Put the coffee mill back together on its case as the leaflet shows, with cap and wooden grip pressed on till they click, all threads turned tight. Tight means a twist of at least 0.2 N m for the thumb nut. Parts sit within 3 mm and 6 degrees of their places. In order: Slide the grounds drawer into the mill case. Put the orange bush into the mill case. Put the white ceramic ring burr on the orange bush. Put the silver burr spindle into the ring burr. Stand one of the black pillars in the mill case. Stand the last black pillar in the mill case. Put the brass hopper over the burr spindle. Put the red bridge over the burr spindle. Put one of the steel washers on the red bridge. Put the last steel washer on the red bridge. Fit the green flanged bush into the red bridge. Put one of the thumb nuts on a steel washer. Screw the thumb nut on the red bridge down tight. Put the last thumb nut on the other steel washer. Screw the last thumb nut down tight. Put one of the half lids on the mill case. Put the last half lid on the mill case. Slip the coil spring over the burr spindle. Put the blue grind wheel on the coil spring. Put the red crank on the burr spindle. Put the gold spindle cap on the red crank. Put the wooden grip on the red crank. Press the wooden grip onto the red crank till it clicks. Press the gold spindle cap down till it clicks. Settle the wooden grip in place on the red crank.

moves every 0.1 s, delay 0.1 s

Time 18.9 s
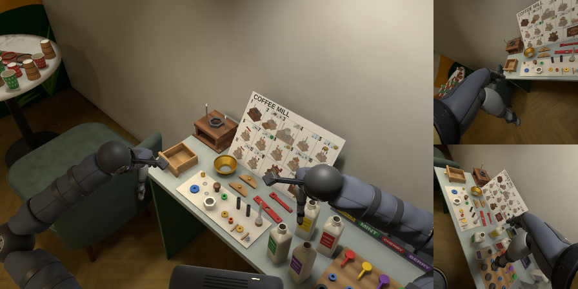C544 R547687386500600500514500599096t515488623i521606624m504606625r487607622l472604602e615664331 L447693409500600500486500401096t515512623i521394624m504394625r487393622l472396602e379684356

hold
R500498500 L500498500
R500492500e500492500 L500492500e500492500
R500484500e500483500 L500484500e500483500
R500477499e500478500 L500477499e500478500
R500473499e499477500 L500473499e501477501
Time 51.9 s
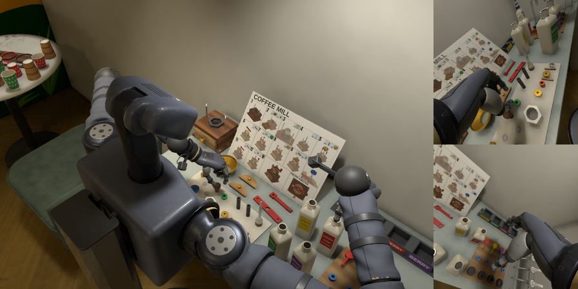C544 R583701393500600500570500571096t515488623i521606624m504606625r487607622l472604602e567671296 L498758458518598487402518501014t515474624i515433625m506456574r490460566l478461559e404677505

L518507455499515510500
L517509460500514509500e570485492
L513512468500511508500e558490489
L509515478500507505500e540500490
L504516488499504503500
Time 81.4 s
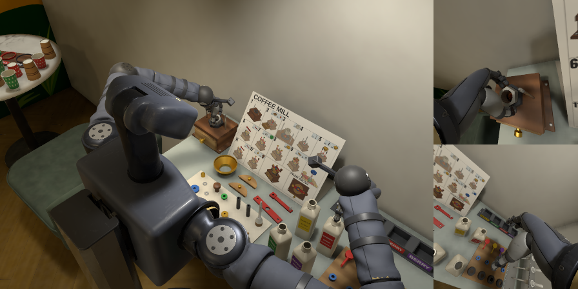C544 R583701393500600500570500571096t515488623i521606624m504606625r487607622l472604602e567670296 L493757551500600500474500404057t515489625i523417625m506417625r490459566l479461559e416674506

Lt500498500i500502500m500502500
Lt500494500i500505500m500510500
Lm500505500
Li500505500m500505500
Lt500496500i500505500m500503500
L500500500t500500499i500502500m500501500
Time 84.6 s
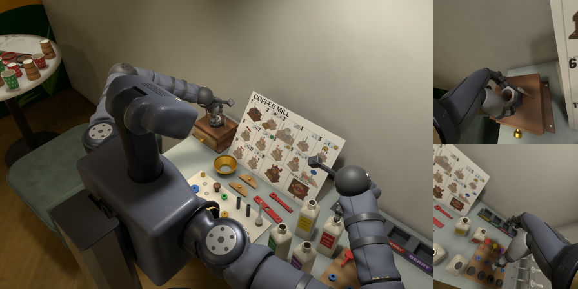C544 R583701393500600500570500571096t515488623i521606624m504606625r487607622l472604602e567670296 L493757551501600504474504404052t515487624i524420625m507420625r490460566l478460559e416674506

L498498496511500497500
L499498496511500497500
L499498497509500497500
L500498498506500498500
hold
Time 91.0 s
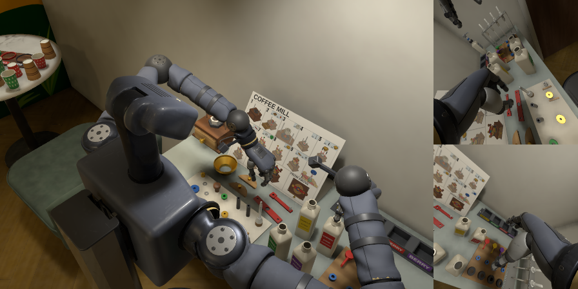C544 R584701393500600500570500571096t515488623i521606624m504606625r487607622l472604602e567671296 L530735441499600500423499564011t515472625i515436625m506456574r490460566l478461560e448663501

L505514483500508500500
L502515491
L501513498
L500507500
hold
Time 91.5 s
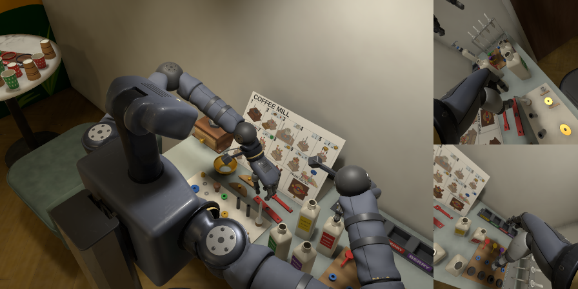C544 R583701393500600500570500571096t515488623i521606624m504606625r487607622l472604602e567671296 L533742434499600500430499571011t515472625i515436625m506456574r490460566l478461560e457668498

L499500500
hold
hold
hold
L500504501
L499509501
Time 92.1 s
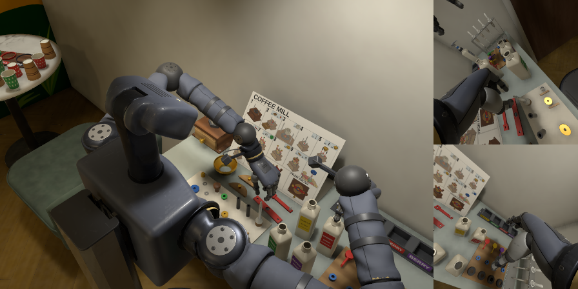C544 R583701393500600500570500571096t515488623i521606624m504606625r487607622l472604602e567671296 L532742434500600500430500571011t515472625i515436625m506456574r490460566l478461560e457669498

L499515500
L499520500500499499500
L500521500
L500518500e503507499
L500512500
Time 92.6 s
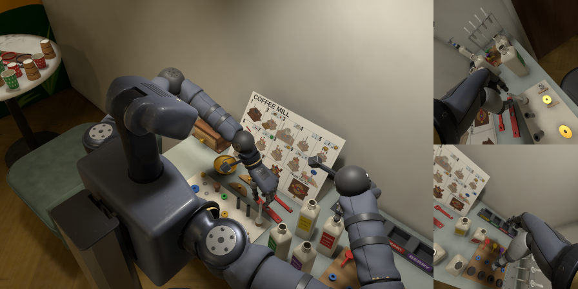C544 R583701393500600500570500571096t515488623i521606624m504606625r487607622l472604602e567671296 L532752434500600500429500571011t515472625i515436625m506456574r490460566l478461560e457673497

L500506500
hold
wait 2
Lt500493500i500504500
hold
Li500505500
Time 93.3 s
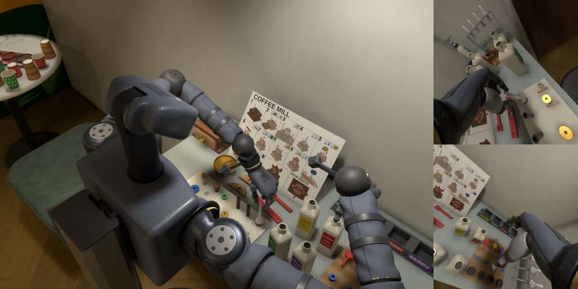C544 R583701393500600500570500571096t515488623i521606624m504606625r487607622l472604602e567670296 L532754434500600500429500571009t515470625i515436625m506456574r490460566l478461560e458675497

Lt500494500i501505500
Lt500495500i501505500
Lt500495500i501505500
Li500501500
Lt500495498i500505498r500500499l501500499
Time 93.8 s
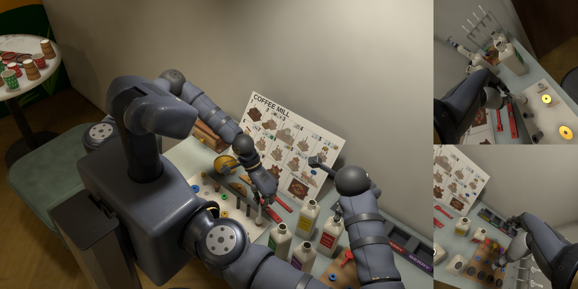C544 R583701393500600500570500571096t515488623i521606624m504606625r487607622l472604602e567670296 L532754434500600500429500571000t515462625i516442626m506456574r490460566l478461560e458675497

Lt501491496i501509496m500500497r500500497l501500497
Lt501489495i502512495
Li502511496m500500497r500500497l501500497
Lm500500497r500500497l501500498
Lm500500497r500500497l500500498
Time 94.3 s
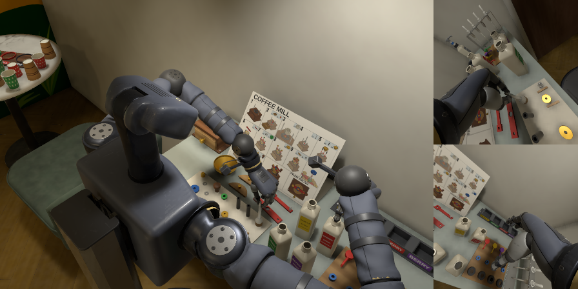C544 R583701393500600500570500571096t515488623i521606624m504606625r487607622l472604602e567670296 L532754434500600500429500571000t515461624i516444625m506456571r490460563l479461557e458675497

Lm500500497r500500497l500500498
hold
L499498500m500500497r500499497l500499498
L499495500
L500488500
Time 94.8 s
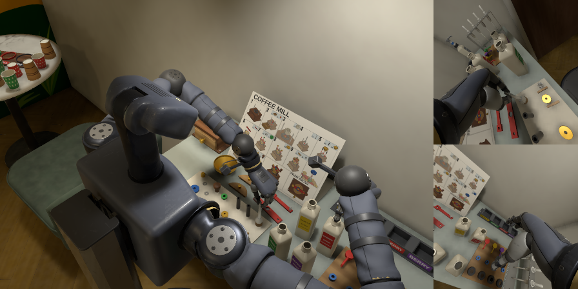C544 R583701393500600500570500571096t515488623i521606624m504606625r487607622l472604602e567670296 L532754434500600500429500571000t515461624i516444625m506456567r490460559l479460554e458675497

L500481500m500500497r500499498l500499498
L499474503500499500500
L497468508500497500500e488480505
L494467518500493500500t502489497m500499499r499499499l500499499e481477507
L490470531500488500500e469479511
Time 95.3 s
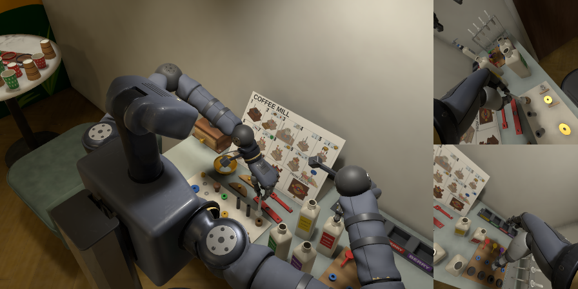C544 R584701393500600500570500571096t515488623i521606624m504606625r487607622l472604602e567670296 L532743436501600500428500569000t515461624i516444625m506456564r490458556l478459551e455668498

L486475541500485500500e461481512
L485478546500483500500
L484481548500482501500
L484483549500481501500
L484485549500481500500e460492504
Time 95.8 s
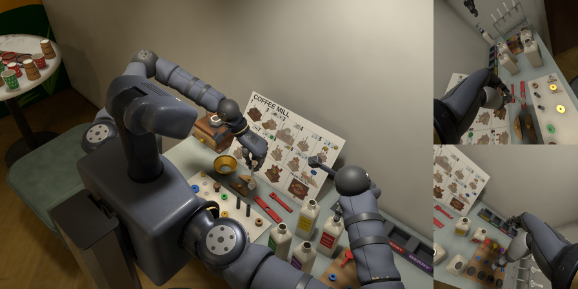C544 R583701393500600500570500571096t515488623i521606624m504606625r487607622l472604602e567671296 L524730457501600500412500547000t515461624i516444625m506455563r490458556l478458551e435659504

L484486549500481500500e462492502
L484486550500481500500e466494500
L484486550500481501500e469496499
L484487550500481501500e472498498
L485487550501481500500e475497497
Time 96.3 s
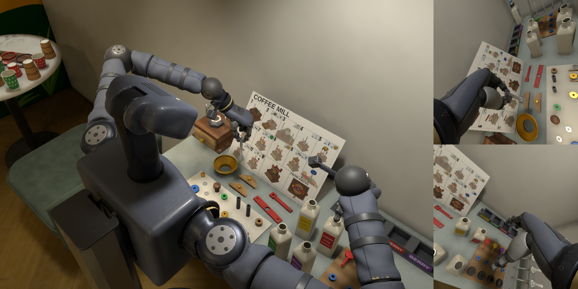C544 R583701393500600500570500571096t515488623i521606624m504606625r487607622l472604602e567670296 L515722484500600500401500513000t515461624i516444625m506455563r490458556l478458551e415656505

L484488550501481500500
L484489550501481500500
L484490551500481500500
L484491551500481500500
L484492551500481501500e491499498
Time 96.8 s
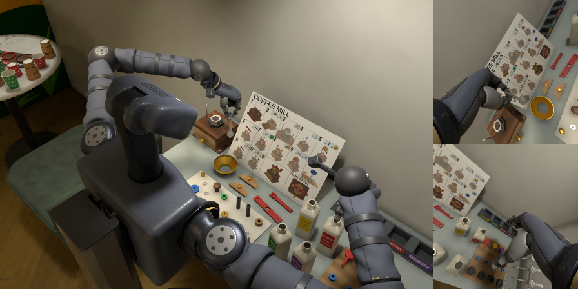C544 R583701393500600500570500571096t515488623i521606624m504606625r487607622l472604602e567671296 L507716511500600500403500477000t515461624i516444625m506455563r490458556l478458551e403657503

L484494551501481501500e494496498
L484497551501480500500e497498499
L483501551501480500500e499501500
L484508547501482500500e503502501
L487516540500485500500
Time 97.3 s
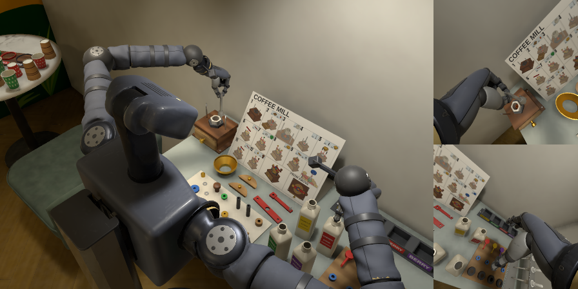C544 R583701393500600500570500571096t515488623i521606624m504606625r487607622l472604602e567670296 L497714538500600500417500444000t515461624i516444625m506455563r490458556l478458551e400657502

L491522529500489500500
L495525517501493500500
L498523508
L499518502
L500511500
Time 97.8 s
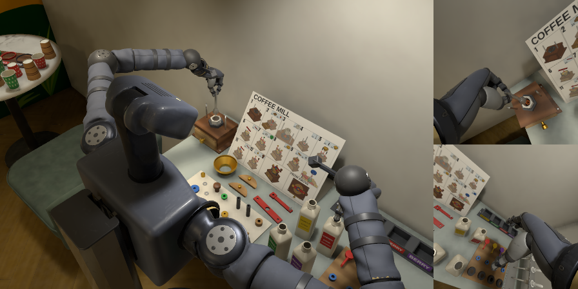C544 R583701393500600500570500571096t515488623i521606624m504606625r487607622l472604602e567671296 L493725552500600500429500430000t515461624i516444625m506455563r490458556l478458551e403660504

L500505499500500500500
hold
hold
hold
L500499500
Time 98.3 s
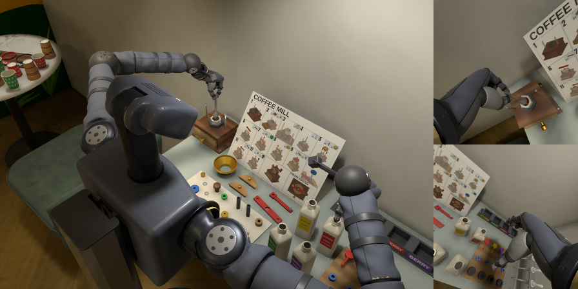C544 R583701393500600500570500571096t515488623i521606624m504606625r487607622l472604602e567671296 L493728552500600500429500430000t515461624i516444625m506455563r490458556l478458551e403661504

hold
hold
hold
hold
hold
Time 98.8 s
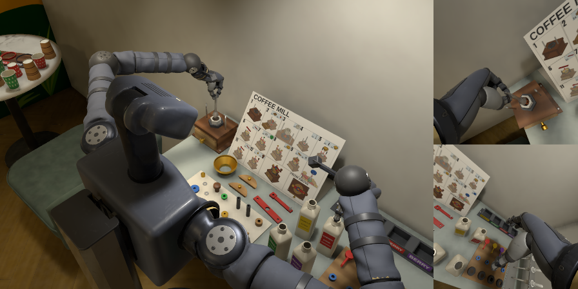C544 R583701393500600500570500571096t515488623i521606624m504606625r487607622l472604602e567671296 L493728552500600500429500430000t515461624i516444625m506455563r490458556l478458551e403661504

L500501500
L500503500
L499504500
L499504501
L499505501
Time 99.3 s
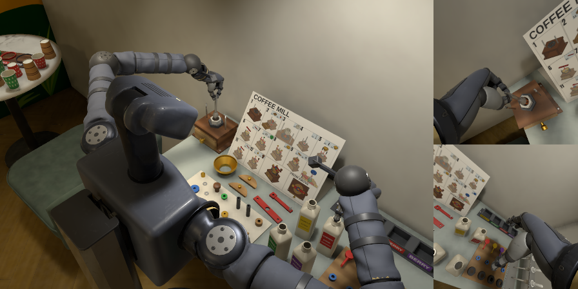C544 R583701393500600500570500571096t515488623i521606624m504606625r487607622l472604602e567671296 L493729552500600500429500430000t515461624i516444625m506455563r490458556l478458551e403662504

L500504500
L500504499
L500503499
L500502500
hold
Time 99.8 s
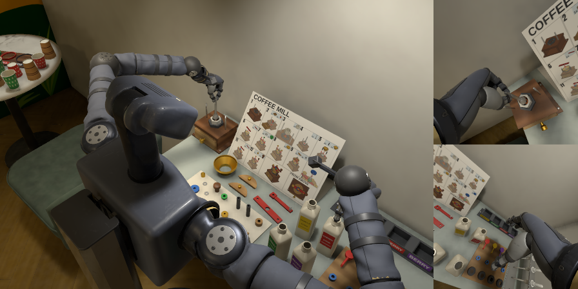C544 R583701393500600500570500571096t515488623i521606624m504606625r487607622l472604602e567671296 L493732552500600500429500430000t515461624i516444625m506455563r490458556l478458551e404663504

hold
hold
hold
hold
hold
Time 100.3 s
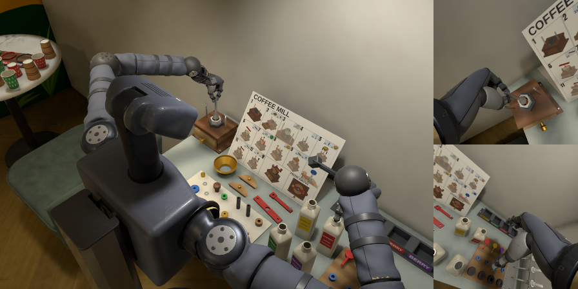C544 R583701393500600500570500571096t515488623i521606624m504606625r487607622l472604602e567671296 L493732552500600500429500430000t515461624i516444625m506455563r490458556l478458551e404663504

hold
hold
hold
hold
L501500499
